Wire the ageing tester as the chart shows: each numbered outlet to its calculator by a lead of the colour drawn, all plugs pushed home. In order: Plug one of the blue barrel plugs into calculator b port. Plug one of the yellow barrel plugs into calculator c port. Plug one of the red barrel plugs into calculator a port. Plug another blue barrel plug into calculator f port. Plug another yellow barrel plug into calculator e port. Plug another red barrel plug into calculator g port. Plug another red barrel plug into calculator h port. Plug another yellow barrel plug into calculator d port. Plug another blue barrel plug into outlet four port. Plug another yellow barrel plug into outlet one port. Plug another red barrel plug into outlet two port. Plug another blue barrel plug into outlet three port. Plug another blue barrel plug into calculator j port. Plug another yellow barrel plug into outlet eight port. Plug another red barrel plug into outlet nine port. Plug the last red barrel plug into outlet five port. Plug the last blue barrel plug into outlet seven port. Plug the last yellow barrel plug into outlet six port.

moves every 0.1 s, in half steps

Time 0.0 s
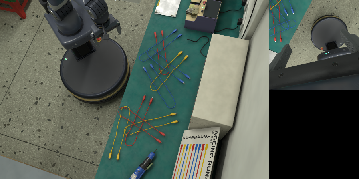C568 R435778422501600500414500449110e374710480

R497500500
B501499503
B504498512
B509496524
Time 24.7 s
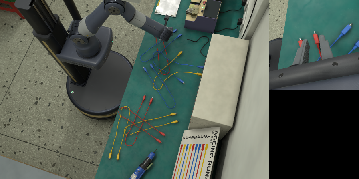C568 R501865486497579562600501504024e446756458

R497532520
R499538518501498499500
R499536510
R499530501499500499500
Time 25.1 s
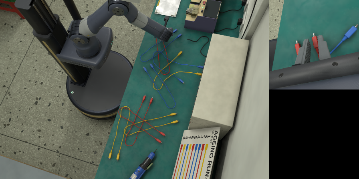C568 R501872489497579562600500505018e450760459

R497520500
R497510500
hold
hold
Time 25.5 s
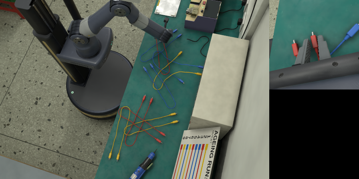C568 R500876490498579561600500504018e452762459

R499498499500500500481
hold
hold
hold
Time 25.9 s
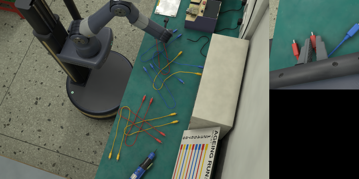C568 R500876490498579561600500504011e452762459

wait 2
R499480501
R499460499500502500500
R506454489500514500500
R514456477501528499500
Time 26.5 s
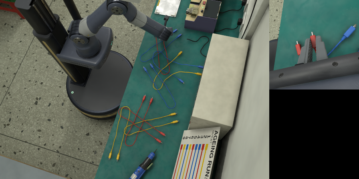C568 R501870489500579561600500500011e448758459

R522456466501542499500
R529456456500552500500
R531456452500556500500
R531458452500556500500
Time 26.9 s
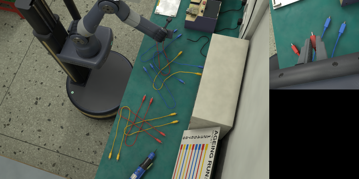C568 R507860480523579557593500464011e439751456

R532458450499556499500
R532460447499556499500
R532462447500556500500
R532466447500556500500
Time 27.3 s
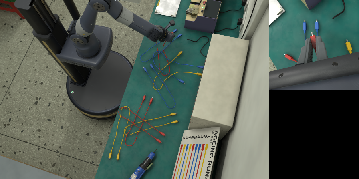C568 R515851469544579543569500428011e431745456

R535472445497556500500
R534480443497554500500
R534488443500550500500
R535496442500542500500
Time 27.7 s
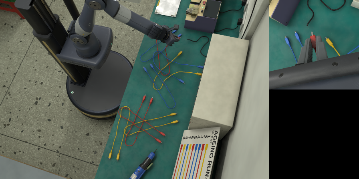C568 R521847458556579524539500408011e428743456

R539504440499528499500
R542510440497518500500
R539514449497520503500
R539516457497530503500
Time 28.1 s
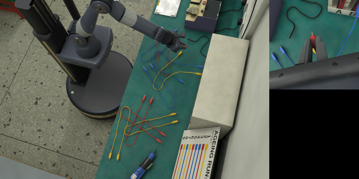C568 R530849445560580511520499402011e434748454

R542522460499540501500
R545528457500546500500
R546530456500548497500
R545530454501546496500
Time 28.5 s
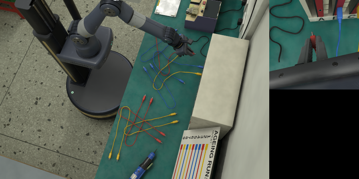C568 R542855435559580490484499401011e443755454

R541524464501534496500
R537516474500518497500
R521508487499508499500
hold
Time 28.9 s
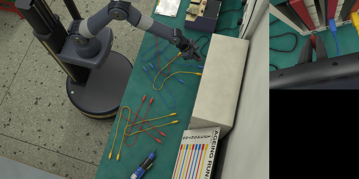C568 R550860429558579480468500405011e450761453

R500498500
R499498499
hold
hold
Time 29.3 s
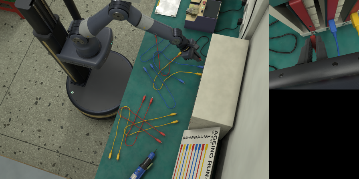C568 R550860429558579480468500405011e450762453

R504498499500500497500
R513498496499502496500
R517498494
R517498494
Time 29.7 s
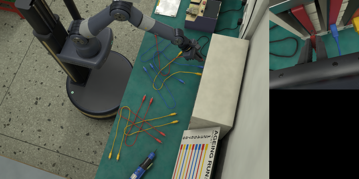C568 R553860428559578479467499406011e452763453

R517496494
R518498493
R517498494500500497500
hold
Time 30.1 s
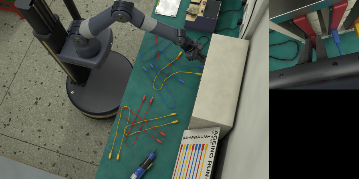C568 R555860427558578479467499406011e453765453

hold
R508498497
R510498496
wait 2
R504498499
R497498500
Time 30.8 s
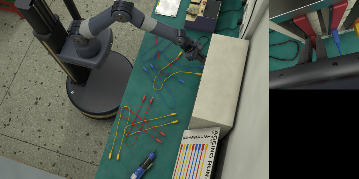C568 R555860427559578479467500406011e453765453

hold
R497496500
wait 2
R497496500500500500514
R497496500500500500513
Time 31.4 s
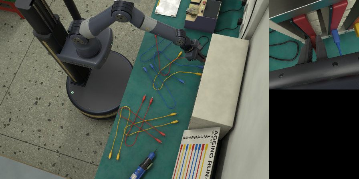C568 R555860427559578479467500406011e453765453

hold
R497500500
hold
hold
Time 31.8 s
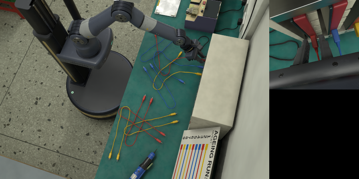C568 R555860427559578479467500406024e453765453

hold
R480480509500498500500
R466464520500494500500
R461466534501484501500
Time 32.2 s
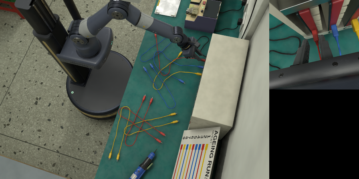C568 R551855431560578481470499404024e450760454

R461480548503474506500
R457494567501464507500
R451504584500456506500
R453514594500450506500
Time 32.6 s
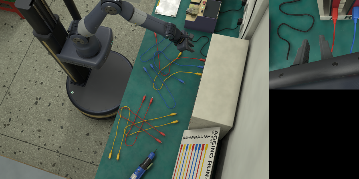C568 R541854446559581498499499400024e443754456

R454518595500448506500
R454522595501446501500
R453522594501446499500
R453524591503446497500
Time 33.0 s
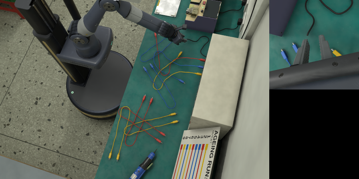C568 R531860467555581521538499407024e441752460

R454526587506448497500
R465526564504462496500
R476522541504474496500
R486514520
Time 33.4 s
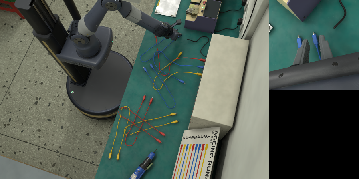C568 R525865479549579537560500420024e443753462

R496504504
R499500499500498500500
R499498499
hold
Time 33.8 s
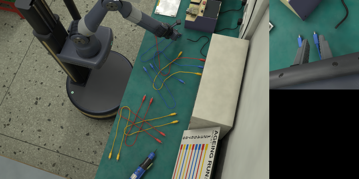C568 R525865480549579538561500421024e443753461

R500500500500500500495
R506514506500502500500
R513530510500504500500
R511538508
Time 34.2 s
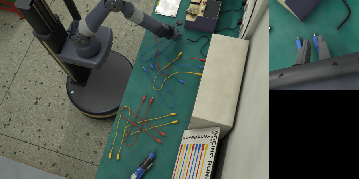C568 R526869481549579537560500420019e446756462

R506534503
R500526500
R497518500
R497508500
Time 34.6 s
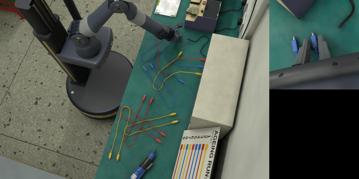C568 R527876481549579537560500420019e450760462

hold
hold
R499498499500500500481
hold
hold
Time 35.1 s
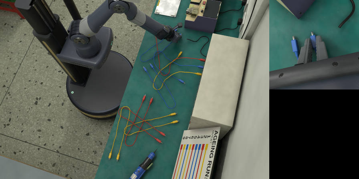C568 R527876481549579537560500420012e450760462

hold
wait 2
R500480500
R497458497500502500500
R486444486500508500500
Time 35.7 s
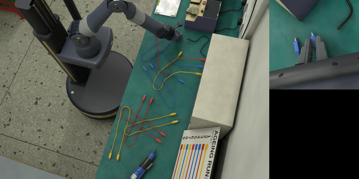C568 R527871481550579536559500419011e448757463

R473440470500514500500
R463438455500518500500
R460438441500522500500
R461446431500522500500
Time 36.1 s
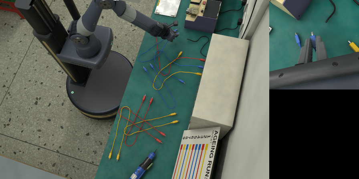C568 R520858472554579529548500412011e435747460

R464450425500522500500
R470456420500524500500
R474462415500524500500
R477468412500522500500
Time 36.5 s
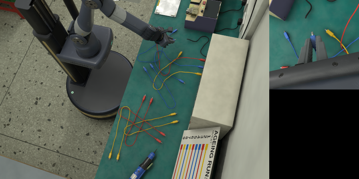C568 R514848455559578520532500405011e423741456

R477472410499524501500
R480480407499524501500
R481488405500524500500
R484494405500524500500
